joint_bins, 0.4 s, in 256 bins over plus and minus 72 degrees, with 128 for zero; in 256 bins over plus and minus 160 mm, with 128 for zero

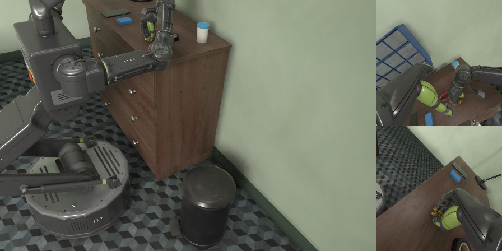R joints 89 1 -64 63 100 -84 -39, 483 116 835, 1 1 -100, -19 98 1, 17, tips 15 30 124, 21 63 125, 4 61 125, -13 58 122, -28 59 109. L joints 133 29 -69 82 91 -103 57, 437 107 1142, 13 -14 -98, -99 4 -14, 96, tips 15 12 123, 21 -106 124, 4 -106 125, -13 -107 122, -28 -104 102. Torso joints 160. Camera -146 -1109 1465, 45 61 -65, 83 -55 6

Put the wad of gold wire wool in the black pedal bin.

137 124 133 119 131 121 128 5 128 128 128 128 127 128 128 128 128 128 128 127 128 128 128 128 128 128 128 128 128 128 255 128 128 128 128 128 128 128 128 128 128 128 128 128 128 128 128
